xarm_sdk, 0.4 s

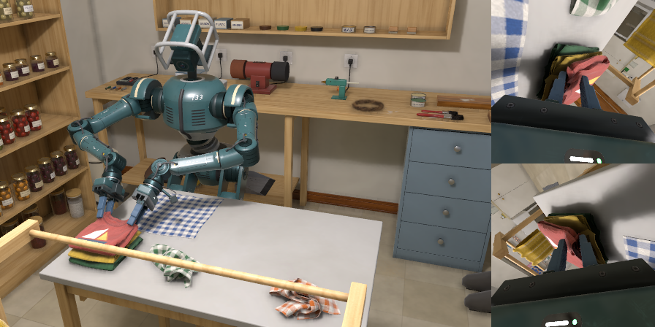R 628 -73 867, 77 19 -61, -64 20 -74, 24. L 632 43 865, 78 -16 -61, 63 22 74, 26. Base. Camera 1735 842 1661, -86 -31 -41, -33 94 -2
right.set_servo_cartesian([627.7, -73.0, 867.4, -129.5, 16.2, -88.8])
right.set_gripper_position(183)
left.set_servo_cartesian([632.5, 42.6, 864.6, 129.3, 15.8, 90.8])
left.set_gripper_position(200)
base.move(0.0, 0.0, 0.0)

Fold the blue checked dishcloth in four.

right.set_servo_cartesian([598.5, -73.6, 882.5, -130.8, 16.2, -88.7])
right.set_gripper_position(201)
left.set_servo_cartesian([602.8, 42.2, 879.9, 131.1, 15.7, 90.7])
left.set_gripper_position(201)
base.move(-0.1, 0.0, 0.0)
